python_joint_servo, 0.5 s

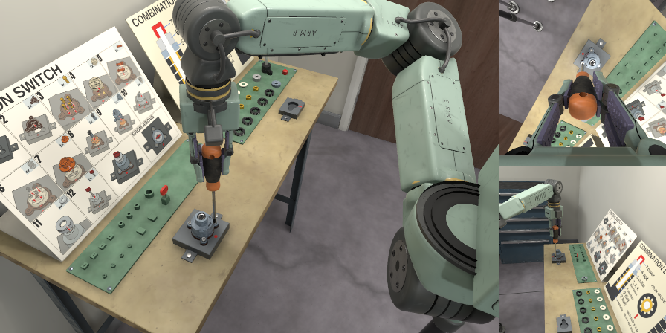R joints 74 114 -66 117 -58 98 -74, 596 -50 1013, 1 0 -100, 83 56 0, 30. Torso joints 611. Base. Camera 359 332 1457, 28 -65 -71, -90 -43 4
arm.servo_j([1.289, 1.981, -1.157, 2.038, -1.019, 1.718, -1.290])
arm.gripper.move(0.030)
torso.move(0.611)
base.move(0.000, 0.000, 0.000)

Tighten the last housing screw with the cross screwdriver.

arm.servo_j([1.290, 2.005, -1.176, 2.034, -1.007, 1.701, -0.098])
arm.gripper.move(0.021)
torso.move(0.610)
